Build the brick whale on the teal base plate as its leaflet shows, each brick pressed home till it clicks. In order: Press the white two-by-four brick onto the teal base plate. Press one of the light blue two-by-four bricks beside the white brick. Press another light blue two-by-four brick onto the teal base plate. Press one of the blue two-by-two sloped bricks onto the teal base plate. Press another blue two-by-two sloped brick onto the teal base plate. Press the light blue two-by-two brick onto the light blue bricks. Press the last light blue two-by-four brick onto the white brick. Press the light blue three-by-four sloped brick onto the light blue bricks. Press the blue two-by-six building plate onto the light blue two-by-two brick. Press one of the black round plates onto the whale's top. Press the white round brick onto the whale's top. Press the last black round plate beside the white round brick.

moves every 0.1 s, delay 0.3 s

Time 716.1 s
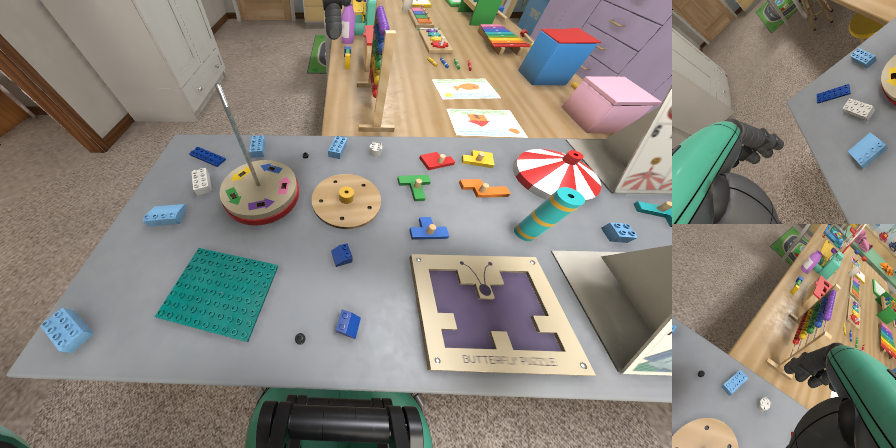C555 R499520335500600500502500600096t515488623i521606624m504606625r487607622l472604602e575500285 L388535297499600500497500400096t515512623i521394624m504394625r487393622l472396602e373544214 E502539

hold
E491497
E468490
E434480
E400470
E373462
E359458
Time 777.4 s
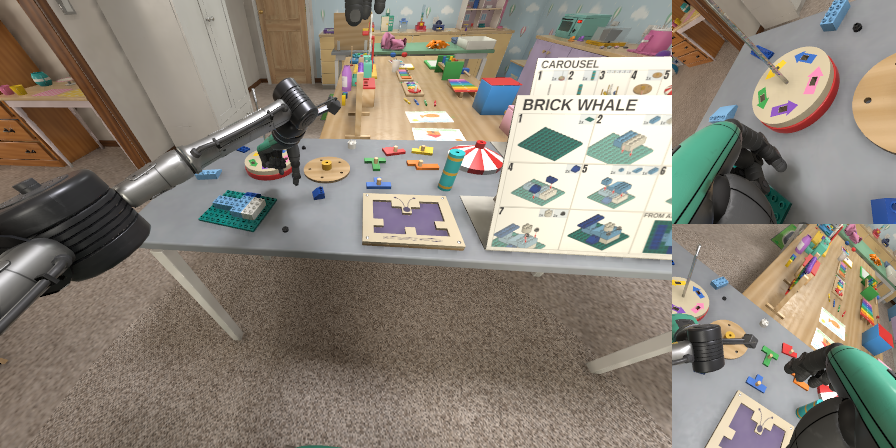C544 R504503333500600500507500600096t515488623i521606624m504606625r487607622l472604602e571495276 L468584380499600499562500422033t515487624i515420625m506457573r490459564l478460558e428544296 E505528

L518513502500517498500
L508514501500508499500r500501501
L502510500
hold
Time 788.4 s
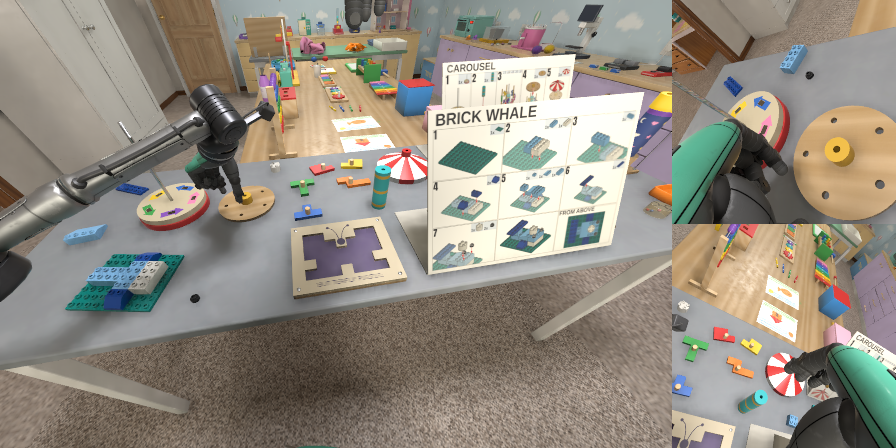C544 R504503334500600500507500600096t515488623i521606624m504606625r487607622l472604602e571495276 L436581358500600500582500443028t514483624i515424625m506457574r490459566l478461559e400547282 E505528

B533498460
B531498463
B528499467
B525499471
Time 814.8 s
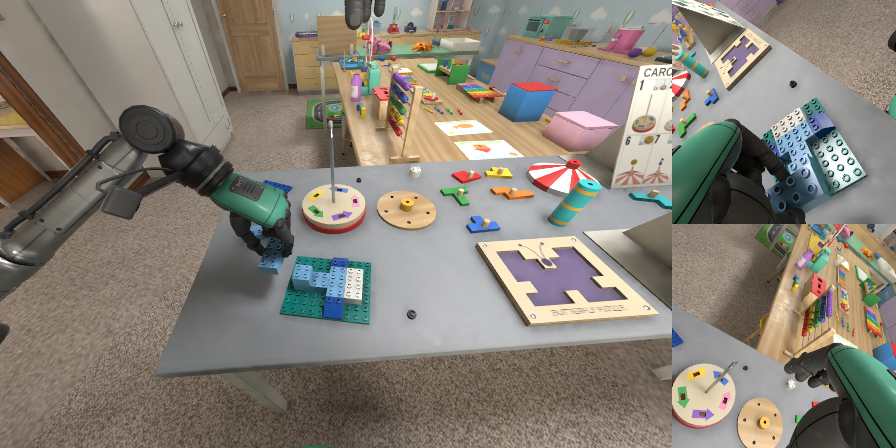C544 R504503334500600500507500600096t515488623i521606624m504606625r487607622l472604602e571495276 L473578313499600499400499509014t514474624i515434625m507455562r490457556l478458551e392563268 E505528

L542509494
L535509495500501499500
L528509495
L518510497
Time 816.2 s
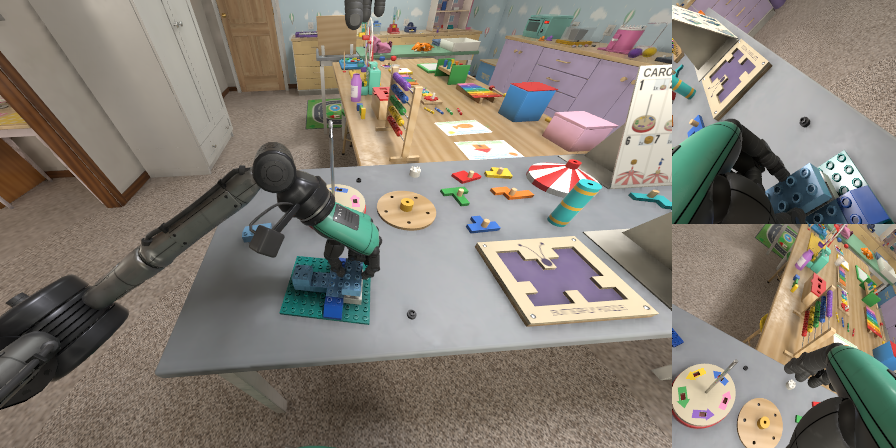C544 R504503334500600500507500600096t515488623i521606624m504606625r487607622l472604602e571495276 L505587309500600500401500512014t514474624i515434625m507455562r490457556l478458551e413571280 E505528

L500503500500499500500
L500504500
hold
hold
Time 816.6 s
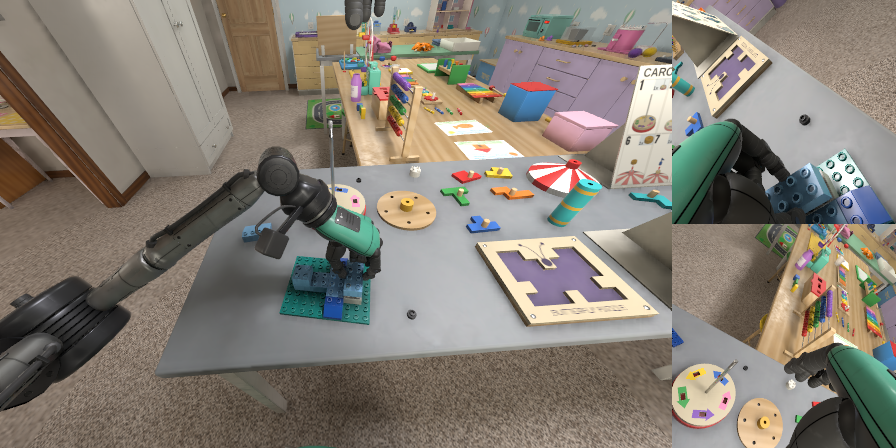C544 R504504334500600500507500600096t515488623i521606624m504606625r487607622l472604602e571495276 L505589309500600499401500511014t514474624i515434625m507455562r490457556l478458551e414572280 E505528

hold
L500503500
L500508500
L500512499
L500514499
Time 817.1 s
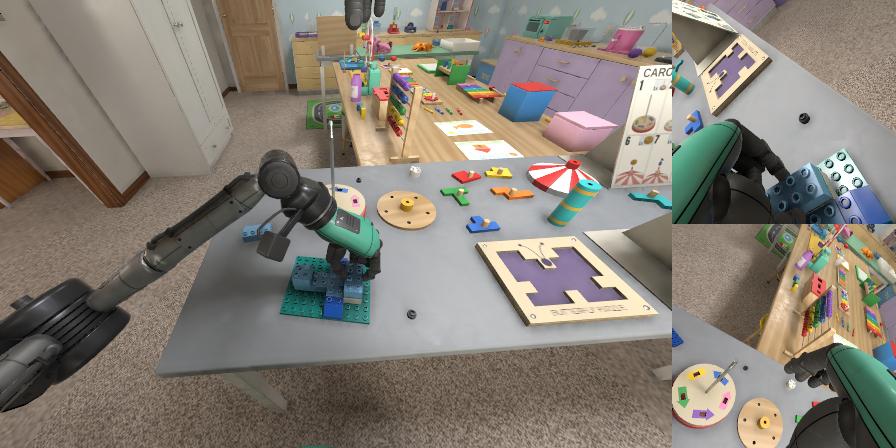C544 R504504334500600500507500600096t515488623i521606624m504606625r487607622l472604602e571495277 L505590310500600499401500510014t514474624i515434625m507455562r490457556l478458551e413572280 E505528

L500514500
L500513500
L499514500
L499514500
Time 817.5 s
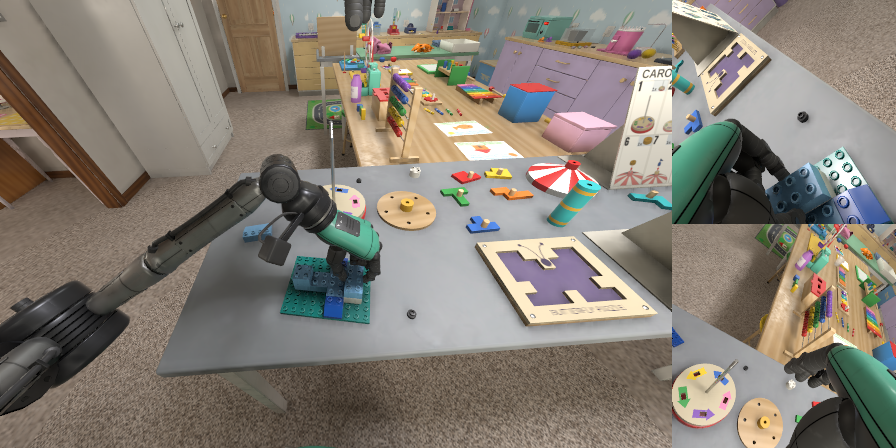C543 R504504334500600500507500600096t515488623i521606624m504606625r487607622l472604602e571495277 L505592310501600500401501510014t514474624i515434625m507455562r490457556l478458551e413573280 E505528

L499514500
L499515500
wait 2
L500502501t502483495i503516495
L500502500t500501500i500501500
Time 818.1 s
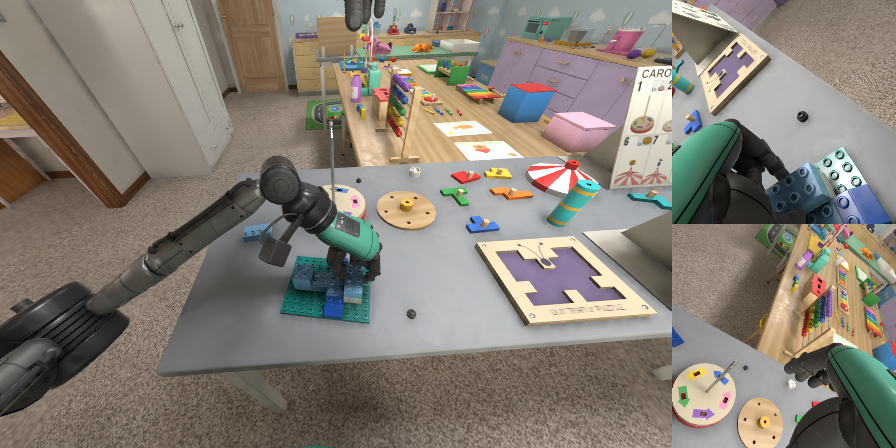C543 R504504334500600500507500600096t515488623i521606624m504606625r487607622l472604602e571495277 L506592310501600500401501510014t514475624i515435625m507455562r490457556l478458551e413573280 E505528

L500502499i500499500
L499498499t500501500i500498500
L499488499t500501500i500498500
L497478501t500502500i500498500
L488472508500499500500t500507500i500491500m500501504r500501504l501502502
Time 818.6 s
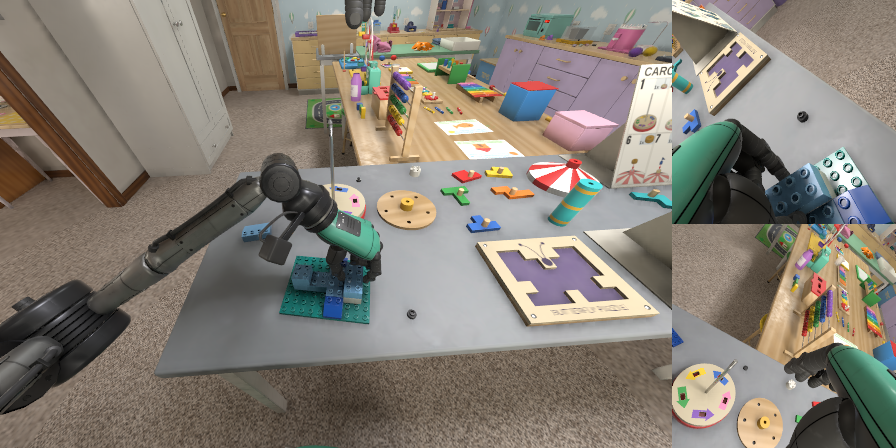C544 R504503334500600500507500600096t515488623i521606624m504606625r487607622l472604602e571495276 L505592309500600499401500510018t514477624i515434625m507455562r490457556l478458551e413573279 E505528

L475472516500498500500t501512500i500486500m500501506l500501503
L463480525500496500500t501515500i500483500m499500507r500502507l501502506
L456490529500494500500t501517500i500482500m499500506l500500504
L453497531500493500500t500515500i500485500m500500506r500500504l500501502
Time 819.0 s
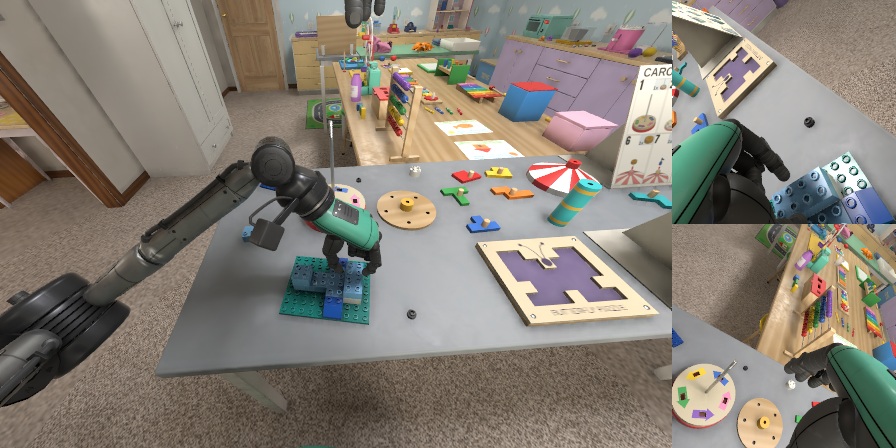C544 R504503334500600500507500600096t515488623i521606624m504606625r487607622l472604602e571495276 L503584310500600499400500510022t514479624i515429625m507455563r490457556l478458551e413570281 E505528

L453499532500493501500r500500502l500500502
L453500532500493501500r500500502
L453500532500493500500m500500501
L452500532500493500500r500500502l500500501
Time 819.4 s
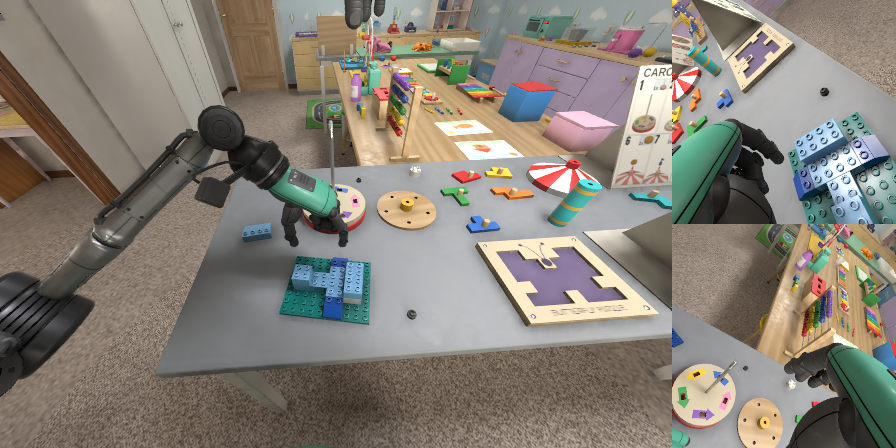C544 R504503334500600500507500600096t515488623i521606624m504606625r487607622l472604602e571495276 L487579322501600499400501502051t515498624i515407625m506456572r490459563l478460557e405566278 E505528

L453501531501493500500r500501501
L458504528501493501500
L463509525501493501500l501501501
L472516519501494501500
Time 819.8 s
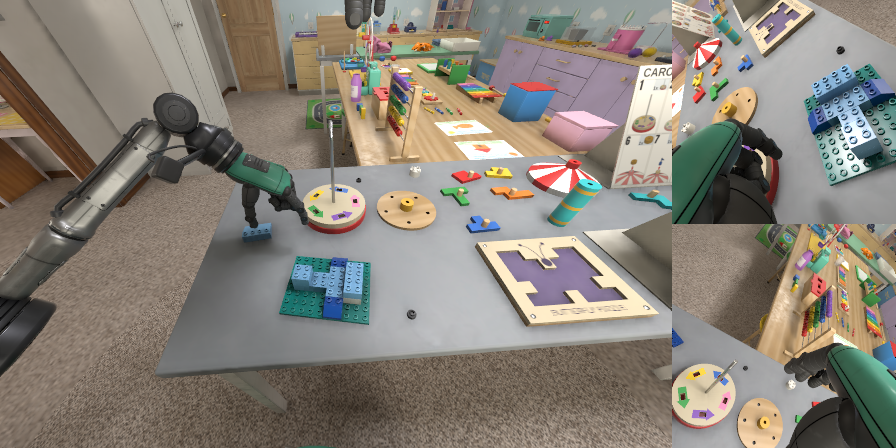C544 R504503334500600500507500600096t515488623i521606624m504606625r487607622l472604602e571495276 L467579335501600499400500492058t515503624i515404625m507456574r490459565l478460558e398563275 E505528

L482521512500495500500e494501494
L492521505500497500500
L497517502
L500510500
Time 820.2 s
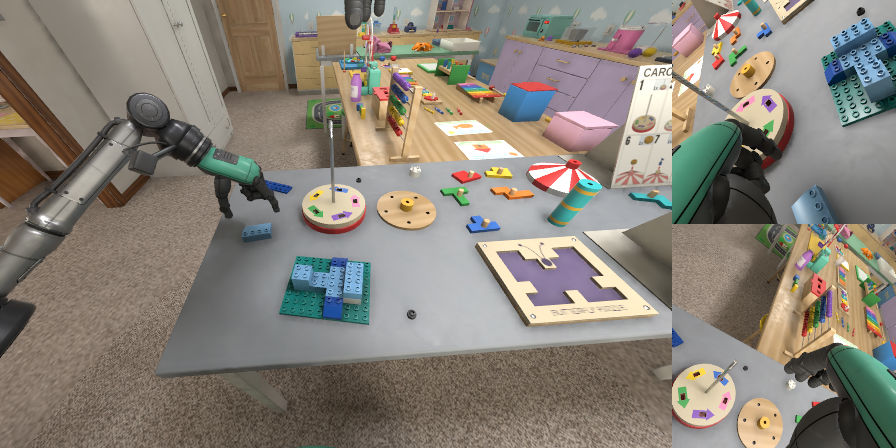C544 R504503334500600500507500600096t515488623i521606624m504606625r487607622l472604602e571495276 L451583345500600500402500483058t515503624i515404625m507456574r490460566l479461559e396562273 E505528

hold
hold
hold
L500507500500499500500t500498500i500502500
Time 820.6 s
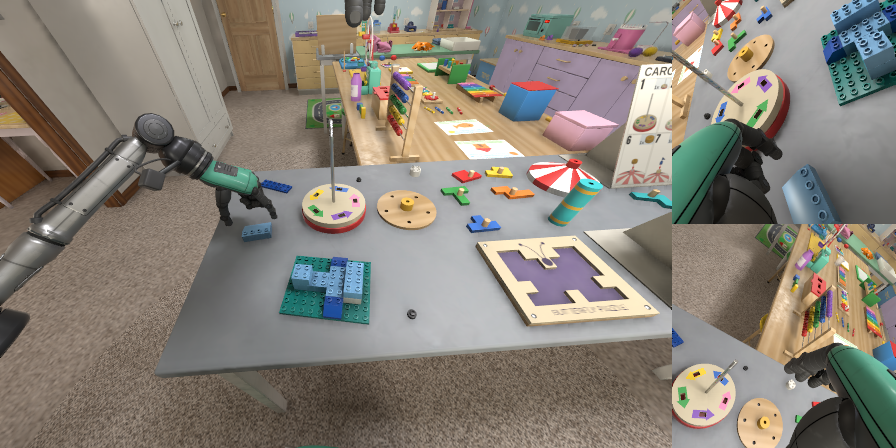C544 R504503334500600500507500600096t515488623i521606624m504606625r487607622l472604602e571495276 L449589346500600500402500480058t515503624i515404625m507456574r490460566l479461560e395563271 E505528

L500513501500498500500t501490501i501510501m500500499r500500499l500500499
L500515501t500497500i500503500m499500500r500499500l500499500
L500513501t500493501i500507501
L500512500t500502500i500497500m500500501r500500501l500500501
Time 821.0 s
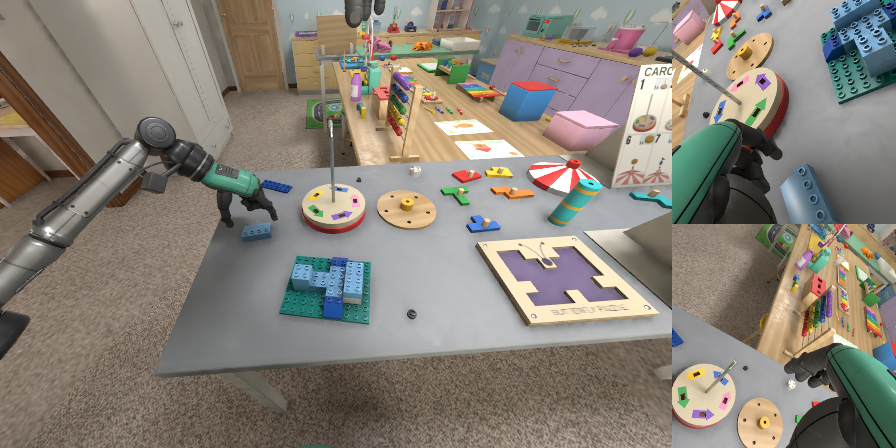C544 R504503334500600500507500600096t515488623i521606624m504606625r487607622l472604602e571495276 L449591346500600500402500479056t515502624i515405625m507456574r490460566l479461560e395563271 E505528

L500509499
Li500497499
L500501500
hold
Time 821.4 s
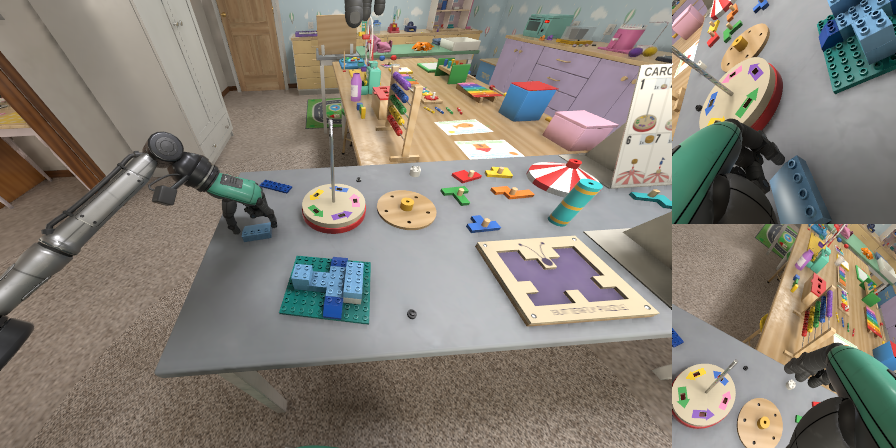C544 R504503334500600500507500600096t515488623i521606624m504606625r487607622l472604602e571495276 L449597346500600500402500479049t515497625i515410626m506456574r490460566l479461560e395565270 E505528

hold
Lt500500499i500504500
Lt500497499i500506500
Li500506500
Lt500494500i500506500
Lt500493500i500506500
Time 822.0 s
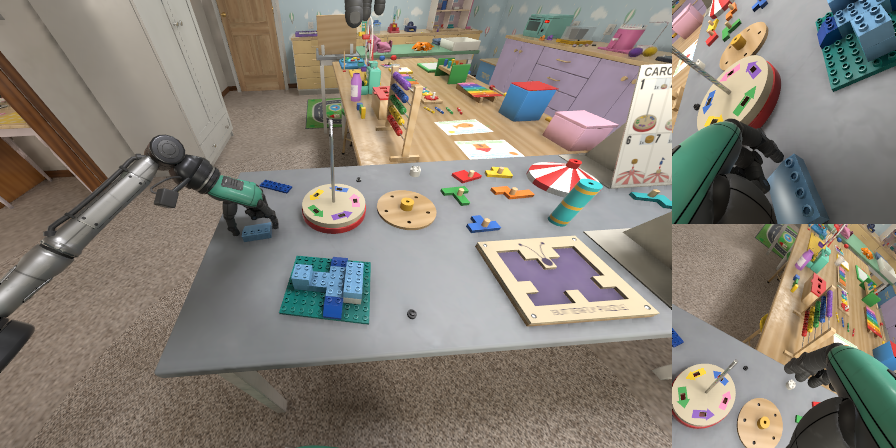C544 R504503334500600500507500600096t515488623i521606624m504606625r487607622l472604602e571495276 L449598346500600500402500478051t515499625i515409625m506456575r490460567l479461560e395566269 E505528

Li500506500
Lt500499500i500501500
Lt500487500i501513499m500500498r500500498l500500498
Lt501474497i502525496m500500497r500500497
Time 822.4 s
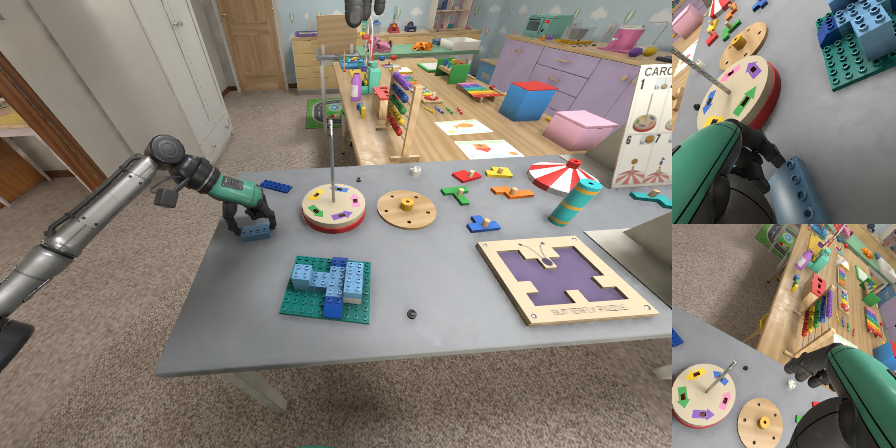C544 R504503334500600500507500600096t515488623i521606624m504606625r487607622l472604602e571495276 L449598346500600500402500478042t515493624i515416625m506456575r490460567l479461560e395566269 E505528

Lt502465494i503534493m500500497l501500497
L500498500m500500497r500500497l501499497
L500489500t502465493i504534492m500500497r500500497
L500478499m500500497r500500497l501500498
L502468498500499500500m500500497r500500497l500500498
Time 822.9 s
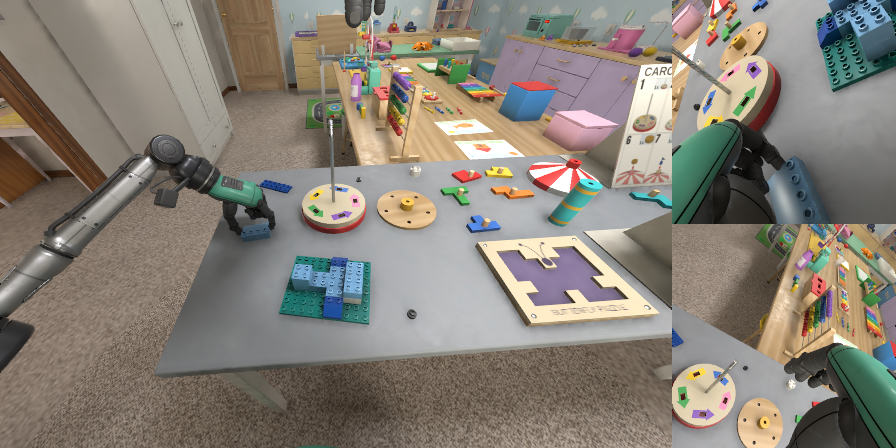C544 R504503334500600500507500600096t515488623i521606624m504606625r487607622l472604602e571495276 L449598346500600500402500478038t515491624i514419625m506456572r490460564l479461557e395566269 E505528

L506463496500497500500
L514464492500489500500m500500497r500500497l500500498
L522470488500479500500
L529479484500472500500m500500497r500499498l500499498
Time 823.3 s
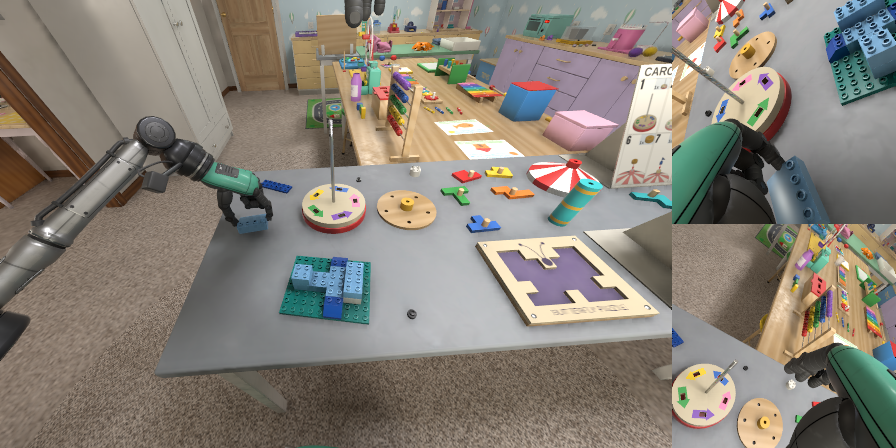C544 R504503334500600500507500600096t515488623i521606624m504606625r487607622l472604602e571495276 L449588346500600500403500477038t515490624i515419625m506456568r491460560l479460554e395563271 E505528

L534487481500468500500
L536494480499466500500
L537498480499466499500m500499498r499499499l500499499
L537500480500466499500
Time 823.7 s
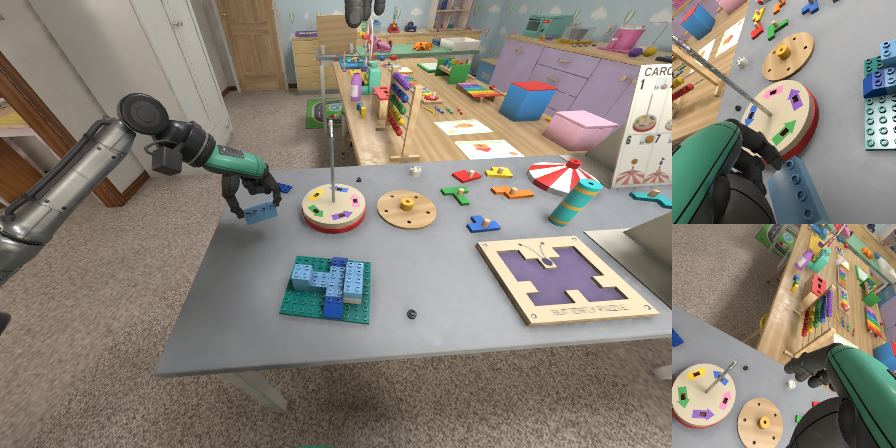C544 R504503334500600500507500600096t515488623i521606624m504606625r487607622l472604602e571495276 L459577341499600500414500449038t515490624i515419625m506456565r491460558l479460552e392561270 E505528

L537500479500466500500
L535499478500466500500r500499499
L534499476500468500500
L531499473500475500500
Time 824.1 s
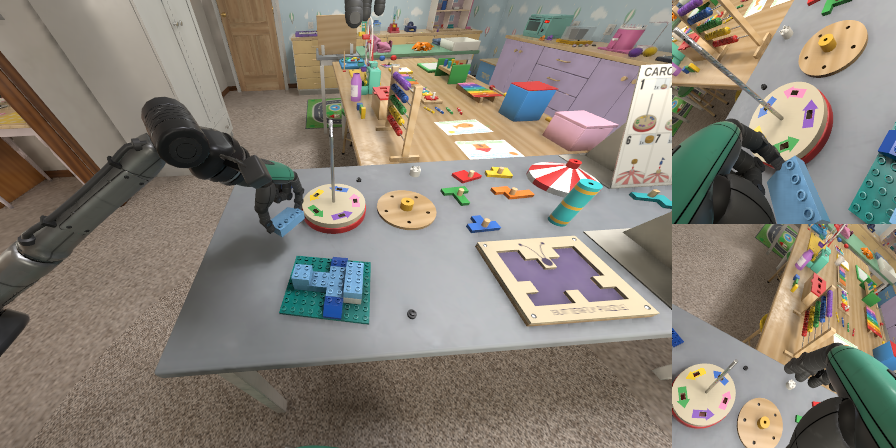C544 R504503334500600500507500600096t515488623i521606624m504606625r487607622l472604602e571495276 L474576333500600500448500415039t515490624i515419625m506455563r490459557l478458551e395562271 E505528

L527500469500484500500e528499518
L521505466500492501500e513490512
L515511466e503487508
L509519475e498496501
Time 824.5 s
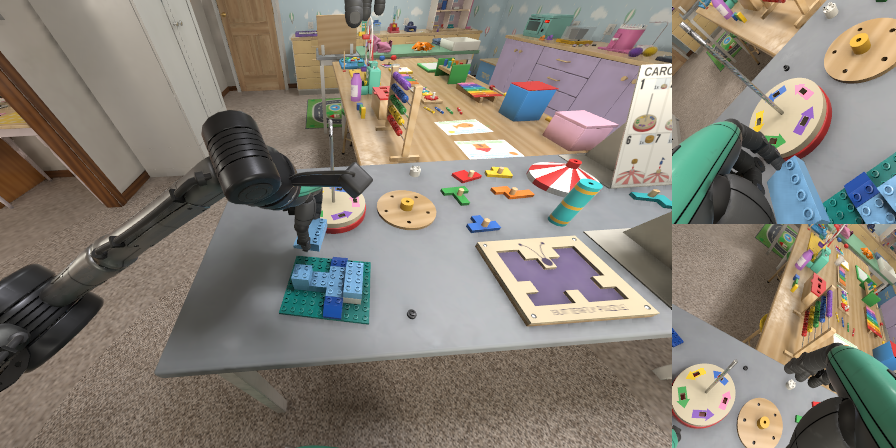C544 R504503334500600500507500600096t515488623i521606624m504606625r487607622l472604602e571495276 L487576323501600500485500401039t515490624i515419625m506455562r490458556l478458551e408566281 E505528

L504524486e497506496
L502522495e496508494
L501518498
L500510499
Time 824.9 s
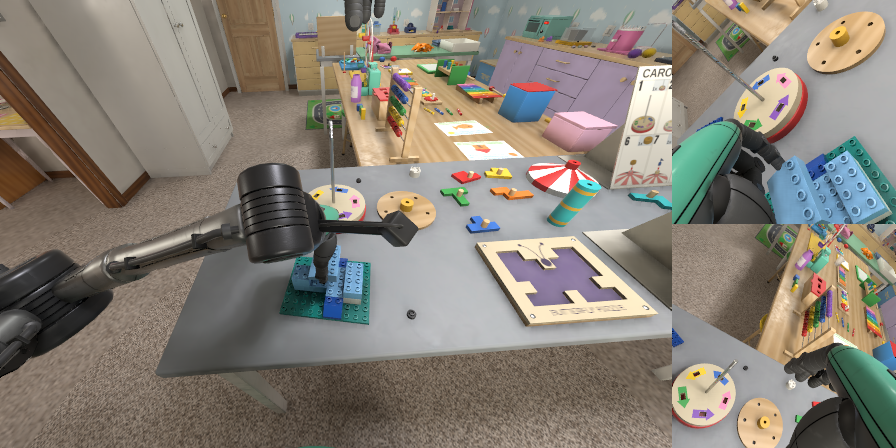C543 R504504334500600500507500600096t515488623i521606624m504606625r487607622l472604602e571495277 L493582312500600501489501401039t515490624i515419625m506455562r490458556l478458551e411563284 E505528

hold
hold
hold
L503500501499500498500
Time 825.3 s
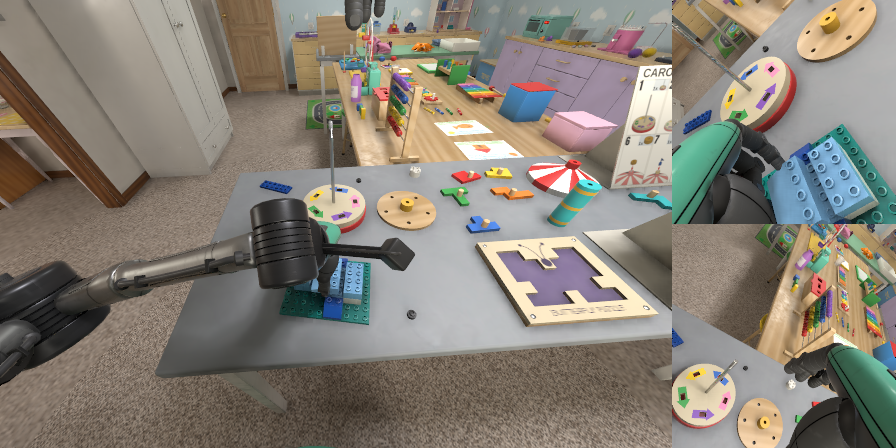C544 R504504334500600500507500600096t515488623i521606624m504606625r487607622l472604602e571495277 L494588311500600500489500401039t515490624i515419625m506455562r490458556l478458551e410566282 E505528

L505501501
L506502500
L504502500500500499500
L502502500
L500503500
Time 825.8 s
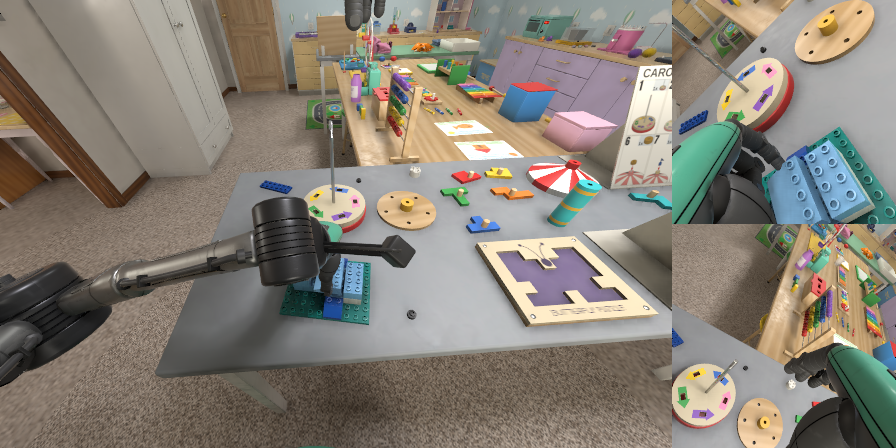C544 R504504334500600500507500600096t515488623i521606624m504606625r487607622l472604602e571495276 L495588311501600499489500401039t515490624i515419625m506455562r490458556l478458551e410566282 E505528

L500504499
L500504499
hold
hold
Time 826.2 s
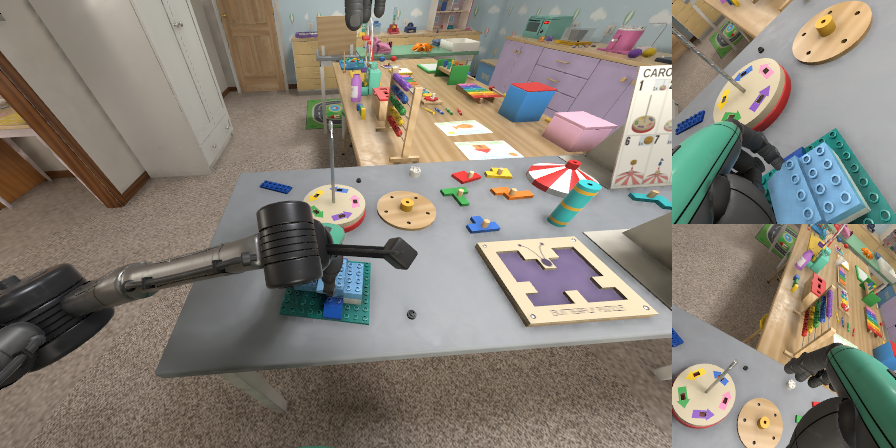C544 R504504334500600500507500600096t515488623i521606624m504606625r487607622l472604602e571495276 L496590311502600499489500401039t515490624i515419625m506455562r490458556l478458551e411567282 E505528

L500502500
L500506500
L500510500
L500513500
L500516500
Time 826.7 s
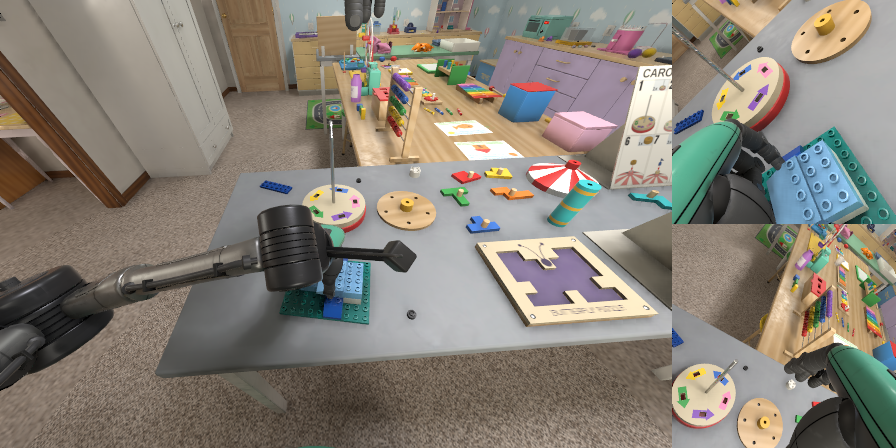C543 R504504334500600500507500600096t515488623i521606624m504606625r487607622l472604602e571495277 L496590311502600500489500401039t515491624i515419625m506455562r490458556l478458551e410567281 E505528

L500516500
L500516500
L500515499
L500516499
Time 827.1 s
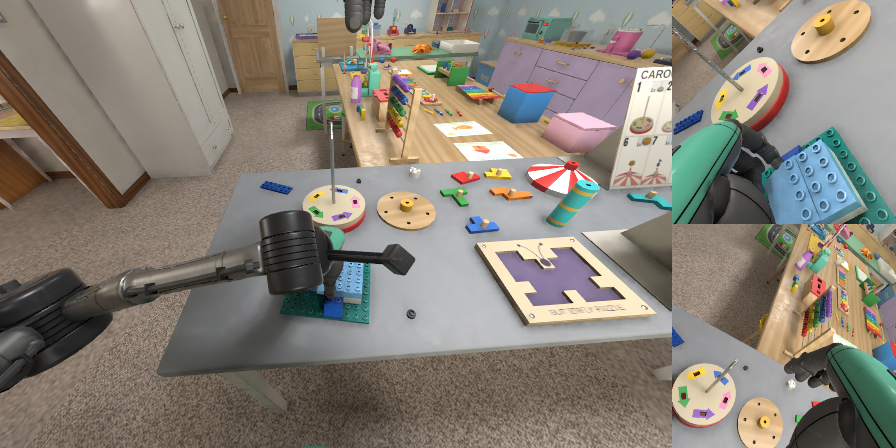C543 R504504334500600500507500600096t515488623i521606624m504606625r487607622l472604602e571495277 L496592312503600501489501401039t514491624i514419625m506455562r490458556l478458551e410568281 E505528

hold
hold
L500517499
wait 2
L500502501t502482499i503517498
L500502500t500501500i500501500
L500502499i500499500
L500498498t499501500i499498500
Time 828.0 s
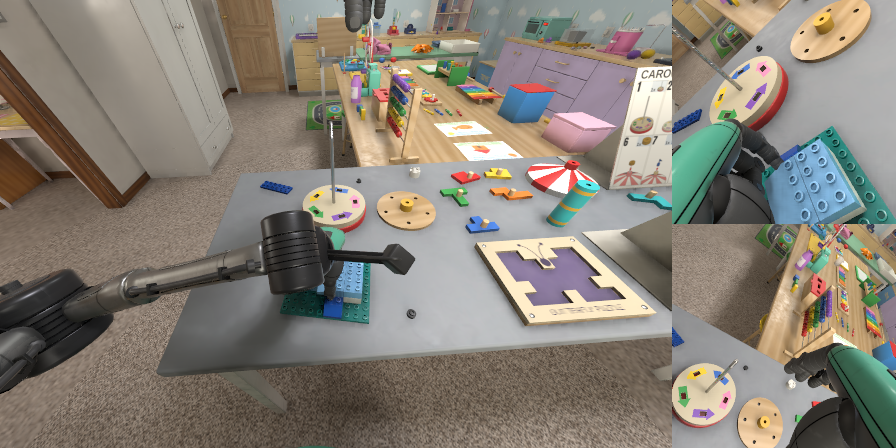C543 R504504334500600500507500600096t515488623i521606624m504606625r487607622l472604602e571495277 L496592312503600500489500401039t514491624i514419625m506455562r490458556l478458551e410568281 E505528

L500490498t500501500i500498500
L500481499t500502500i500498500
L500475500t501506500i501492500m500501504r500500503l500501501
L500473500i501491500m500501506r500501504l501502505
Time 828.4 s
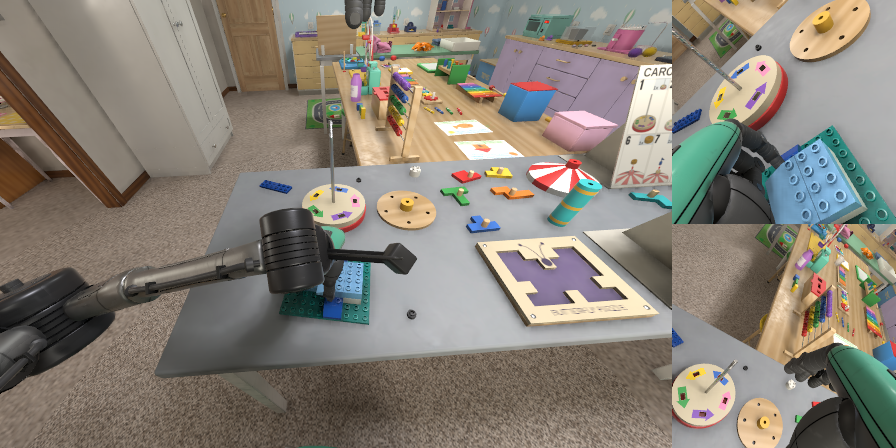C544 R504503334500600500507500600096t515488623i521606624m504606625r487607622l472604602e571495277 L496591311502600499489500401043t513494624i514417625m506455562r490458556l478458551e411568281 E505528

L500475500501500500500t501503500r500502508l500501504e502483510
L500479500m500500506l500501503e498478509
L499488500m500500506l500500502e498484506
Lr500500502
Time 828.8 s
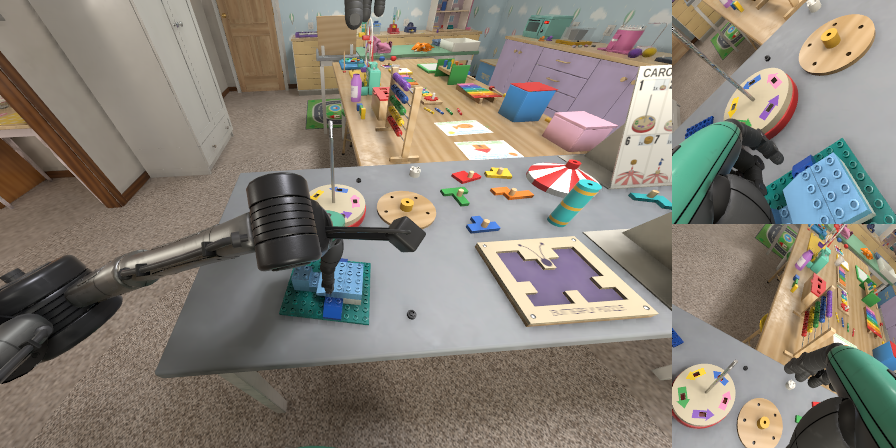C544 R504503334500600500507500600096t515488623i521606624m504606625r487607622l472604602e571495276 L496581311503600500489500401052t514499624i515409625m506456567r490459559l479460554e413565284 E505528

Lm500500503r500500502l500500502
L500499500
Ll500500502
Lt500501501i500498501
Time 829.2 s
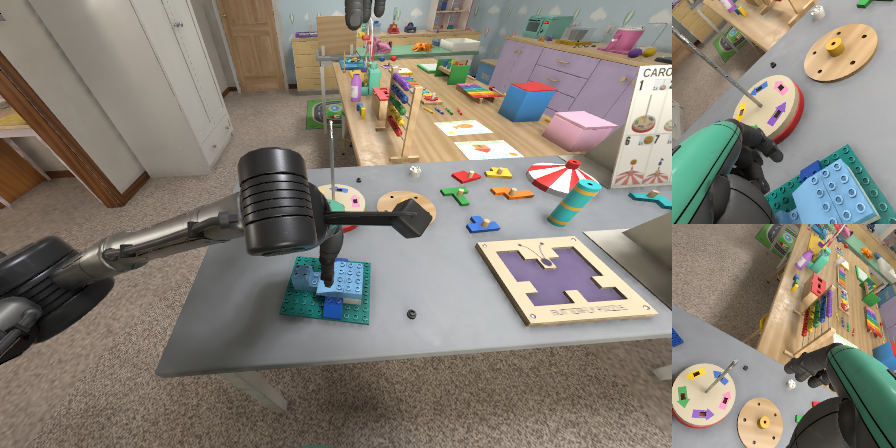C544 R504503334500600500507500600096t515488623i521606624m504606625r487607622l472604602e571495277 L496577311503600500489501401052t515499624i515408625m506456573r490460565l478460557e412559286 E505528

Lt500505500i500494500
Lt500510499i500490499l501501501
Lt500511498i500490498
hold
hold
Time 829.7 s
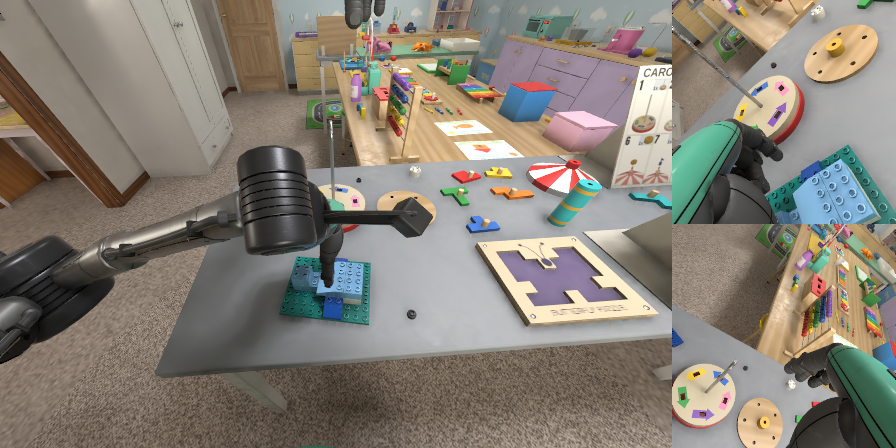C544 R504503334500600500507500600096t515488623i521606624m504606625r487607622l472604602e571495276 L496576311503600500489501401055t515501625i515405626m506456574r490460566l478460559e412559286 E505528

hold
hold
hold
L500500500
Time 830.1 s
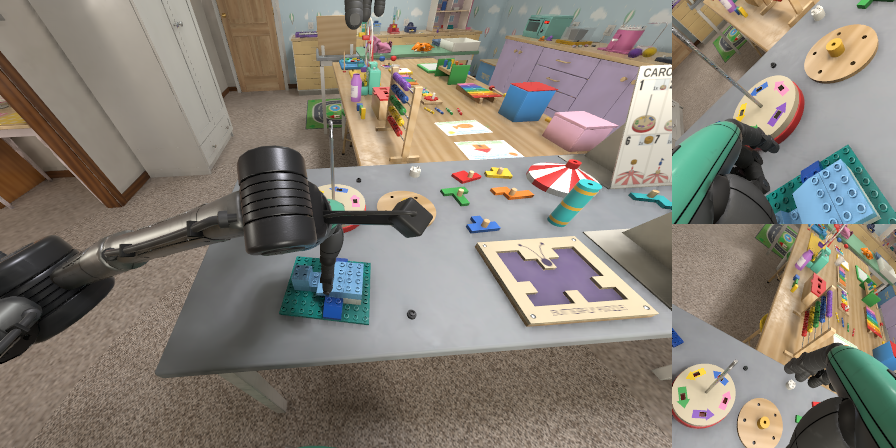C544 R504503334500600500507500600096t515488623i521606624m504606625r487607622l472604602e571495276 L496577311503600500489501401071t515512623i515395624m506456574r490460566l479461559e412559286 E505528

hold
L499500502t500491502i500509502
L494502511500501500500t500485502i500514502
L488504523500502500500t500484498i500517496
L481507535500503500500t500487493i500512492
L477509543500504500500t501489486i501511485
L474509549500504500500t501490485i501510486
L473509551500504500500t500495491i500504492e483494490
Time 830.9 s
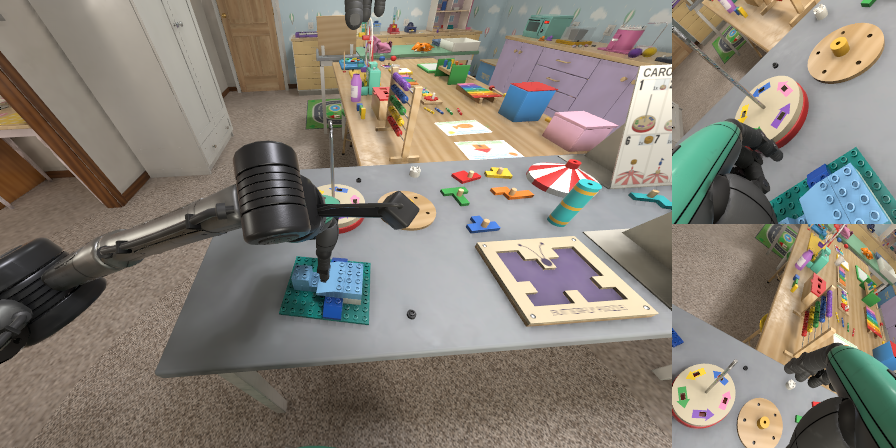C544 R504503334500600500507500600096t515488623i521606624m504606625r487607622l472604602e571495277 L494577315502600500488501401050t515498624i515409625m506456574r490460566l479461559e409559285 E505528

L472509552501505500500t500497495i500501498
L472510552501505500500t500495499i500502501m500500499r500500499l500500499
L473510551501505500500t500498499i500501499m499500500r500499500l500499500
L473510551501504500500t500496500i500504499m500500499r500500499
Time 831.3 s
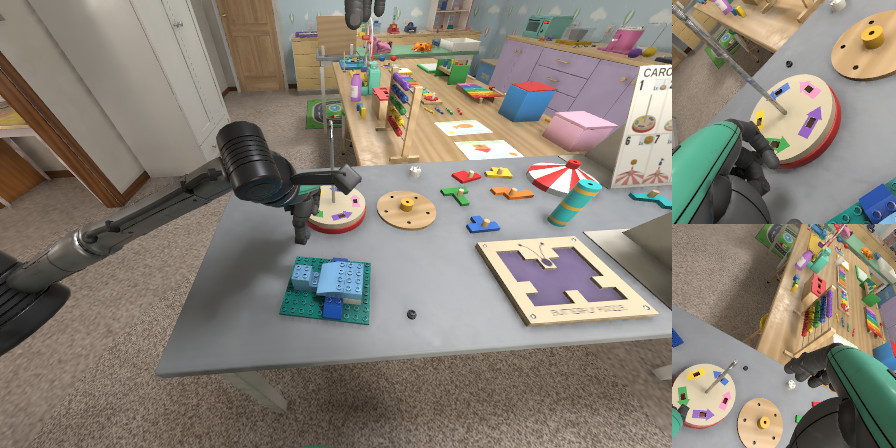C544 R504503334500600500507500600096t515488623i521606624m504606625r487607622l472604602e571495276 L483581334502600499482499402031t516485609i516423608m506456574r490460566l479461559e402558280 E505528

L473509552501504500500t501491498i501509497m500500497r500500497l500499498
L473509552501505500500t501501499i500500499m500500501r499500500l500500501
L473508552501505500500r500500501l500501501
L473509551501504500500m500500502e517494514
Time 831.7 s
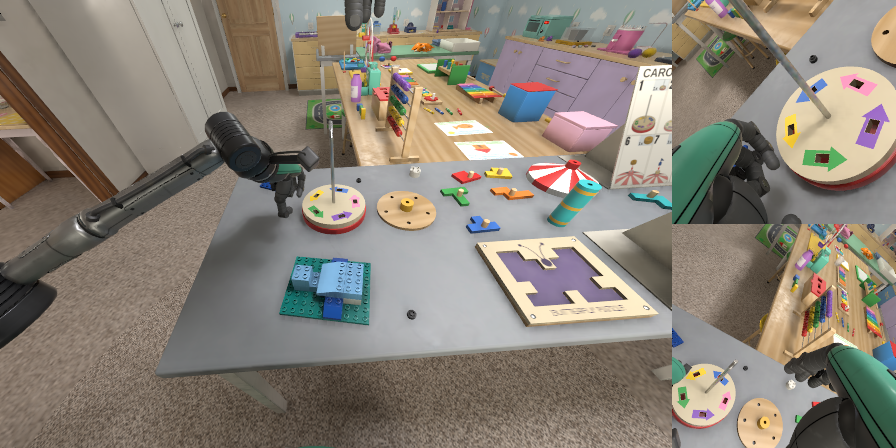C544 R504504334500600500507500600096t515488623i521606624m504606625r487607622l472604602e571495276 L472586355501600499475499403027t516482607i516424608m506456574r490460566l479461559e401557280 E505528

L475509548502504500500e520492515
L477509544502505501500e523493515
L481509537502504501500
L486512529501503500500
